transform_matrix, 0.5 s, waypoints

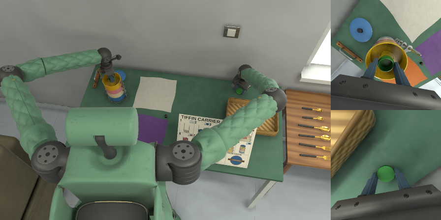R 822 -633 14, 0 0 -100, 65 76 1, 46. L 806 192 200, 0 0 -100, -91 -42 0, 43. Base. Camera -306 -233 1672, 51 5 -86, 2 -100 -5
right matrix: -0.762 0.647 0.004 0.822 0.647 0.762 0.003 -0.633 -0.001 0.005 -1.000 0.014; gripper: 0.046
left matrix: 0.423 -0.906 -0.004 0.806 -0.906 -0.423 0.003 0.192 -0.004 0.002 -1.000 0.200; gripper: 0.043
base: 0.000 0.000 0.000

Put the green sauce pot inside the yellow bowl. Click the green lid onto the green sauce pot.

right matrix: -0.763 0.647 0.006 0.822 0.647 0.763 0.003 -0.633 -0.003 0.006 -1.000 0.014; gripper: 0.041
left matrix: 0.423 -0.906 0.000 0.806 -0.906 -0.423 0.002 0.192 -0.002 -0.001 -1.000 0.184; gripper: 0.038
